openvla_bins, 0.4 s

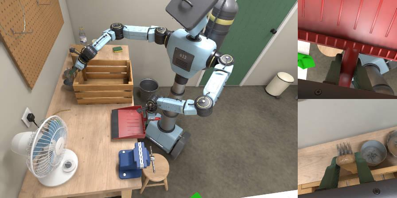R -533 -194 1148, -76 49 42, -12 -74 66, 30. L -11 154 1182, -19 68 71, -15 -73 67, 22. Camera 1851, 11 -68 -73

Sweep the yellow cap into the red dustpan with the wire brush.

133 159 100 128 125 128 0 177 124 150 127 119 136 0
